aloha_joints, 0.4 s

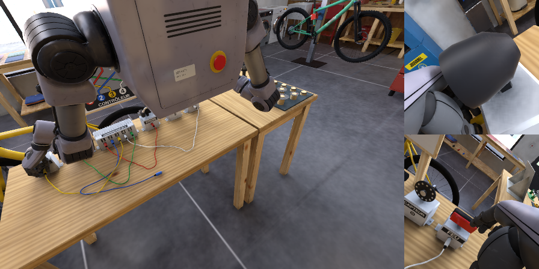R joints -12 26 133 18 -82 18, 400 -330 214, 0 2 -100, 100 0 0, 96, tips 15 -12 123, 26 106 124, 5 106 125, -16 106 122, -40 102 103. L joints 21 16 57 -22 -78 95, 485 531 48, 2 0 -100, 10 -100 0, 10, tips 13 -34 125, 21 -59 126, 5 -59 126, -12 -43 56, -28 -40 51. Torso joints 619. Base. Camera -423 219 672, 66 -41 -63, -58 -81 -7
[0.361, 0.287, 0.997, -0.382, -1.370, 1.649, 0.10, 0.013, -0.034, 0.125, 0.021, -0.059, 0.126, 0.005, -0.059, 0.126, -0.012, -0.043, 0.056, -0.028, -0.040, 0.051, -0.209, 0.451, 2.330, 0.311, -1.427, 0.322, 1.00, 0.015, -0.012, 0.123, 0.026, 0.106, 0.124, 0.005, 0.106, 0.125, -0.016, 0.106, 0.122, -0.040, 0.102, 0.103, 0.619, 0.000, 0.000, 0.000]

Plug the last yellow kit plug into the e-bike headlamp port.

[0.325, 0.293, 1.038, -0.373, -1.328, 1.593, 0.23, 0.015, -0.028, 0.124, 0.022, -0.065, 0.126, 0.005, -0.065, 0.125, -0.012, -0.041, 0.061, -0.027, -0.038, 0.055, -0.209, 0.451, 2.330, 0.311, -1.427, 0.322, 1.00, 0.015, -0.012, 0.123, 0.026, 0.105, 0.124, 0.005, 0.106, 0.125, -0.016, 0.106, 0.122, -0.040, 0.102, 0.103, 0.619, 0.000, 0.000, 0.000]
